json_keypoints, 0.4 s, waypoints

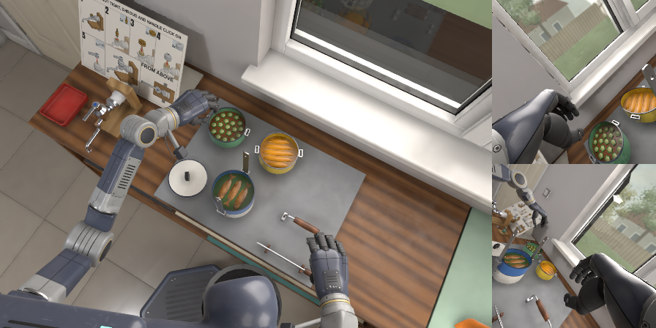R 160 -392 310, 45 -6 -89, 88 -10 46, 29, tips 15 25 124, 21 69 125, 4 69 125, -12 70 122, -27 71 109. L 588 -203 245, 23 -36 -91, -48 77 -42, 23, tips 15 -28 125, 21 -66 125, 4 -66 125, -12 -67 122, -28 -68 109. Base. Camera 100 -216 1175, 33 -7 -94, -17 -99 1
{"right": {"points": [105.4, -384.7, 416.8, 138.0, -389.1, 298.8, 181.7, -394.1, 321.4], "thumb": [14.7, 24.7, 124.2], "index": [20.8, 69.0, 125.1], "middle": [3.6, 69.2, 125.0], "ring": [-12.3, 69.6, 121.6], "little": [-27.4, 71.4, 109.4]}, "left": {"points": [560.8, -160.3, 353.3, 577.6, -186.3, 235.4, 598.6, -219.7, 253.7], "thumb": [15.1, -27.5, 124.5], "index": [21.0, -65.9, 125.5], "middle": [4.1, -66.0, 125.0], "ring": [-12.5, -66.7, 121.7], "little": [-27.8, -68.3, 109.5]}, "base": [0.0, 0.0, 0.000]}

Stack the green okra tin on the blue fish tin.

{"right": {"points": [105.4, -384.7, 416.8, 138.0, -389.1, 298.7, 181.8, -394.2, 321.4], "thumb": [14.8, 24.6, 124.2], "index": [20.8, 69.1, 125.1], "middle": [3.6, 69.3, 125.0], "ring": [-12.3, 68.9, 121.5], "little": [-27.2, 71.0, 109.4]}, "left": {"points": [563.2, -160.3, 200.4, 579.4, -186.5, 82.5, 600.4, -219.8, 100.7], "index": [20.9, -65.9, 125.1], "middle": [4.1, -65.6, 125.2], "little": [-27.7, -68.2, 109.4]}, "base": [0.1, -0.1, 0.000]}
